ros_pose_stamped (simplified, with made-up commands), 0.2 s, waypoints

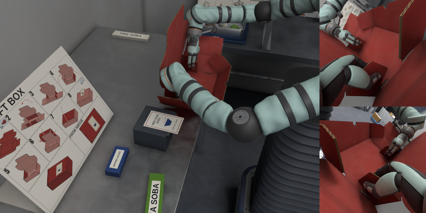R 539 -158 836, -1 1 -100, 2 100 1, 2, tips 22 37 101, 17 53 106, 4 50 105. L 553 72 829, 18 -1 -98, 2 100 -1, 0, tips 23 -42 100, 17 -49 106, 3 -46 103. Base. Camera 356 907 1556, 22 -71 -67, -96 -29 -1
right_pose: {position: {x: 0.5395, y: -0.1583, z: 0.8356}, orientation: {x: -0.008, y: -1.000, z: -0.003, w: 0.004}}
right_gripper: {position: 0.0021}
right_thumb: {thumb_x: 0.0221, thumb_y: 0.0371, thumb_z: 0.1013}
right_index: {index_x: 0.0169, index_y: 0.0531, index_z: 0.1058}
right_middle: {middle_x: 0.0042, middle_y: 0.0504, middle_z: 0.1051}
left_pose: {position: {x: 0.5532, y: 0.0725, z: 0.8293}, orientation: {x: 0.012, y: 0.996, z: -0.005, w: 0.089}}
left_gripper: {position: 0.0000}
left_thumb: {thumb_x: 0.0227, thumb_y: -0.0422, thumb_z: 0.1000}
left_index: {index_x: 0.0165, index_y: -0.0490, index_z: 0.1059}
left_middle: {middle_x: 0.0027, middle_y: -0.0457, middle_z: 0.1034}
base: {forward: 0.0000, left: 0.0000, turn_left: 0.000}

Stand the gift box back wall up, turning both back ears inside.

right_pose: {position: {x: 0.5338, y: -0.1572, z: 0.8389}, orientation: {x: -0.008, y: -0.999, z: -0.003, w: 0.050}}
right_gripper: {position: 0.0147}
right_thumb: {thumb_x: 0.0151, thumb_y: 0.0270, thumb_z: 0.1043}
right_index: {index_x: 0.0179, index_y: 0.0551, index_z: 0.1048}
right_middle: {middle_x: 0.0032, middle_y: 0.0554, middle_z: 0.1051}
left_pose: {position: {x: 0.5535, y: 0.0751, z: 0.8253}, orientation: {x: 0.008, y: 0.996, z: -0.002, w: 0.088}}
left_thumb: {thumb_x: 0.0212, thumb_y: -0.0683, thumb_z: 0.0806}
left_index: {index_x: 0.0157, index_y: -0.0207, index_z: 0.0901}
left_middle: {middle_x: 0.0043, middle_y: -0.0336, middle_z: 0.0960}
base: {forward: 0.0002, left: 0.0000, turn_left: 0.000}
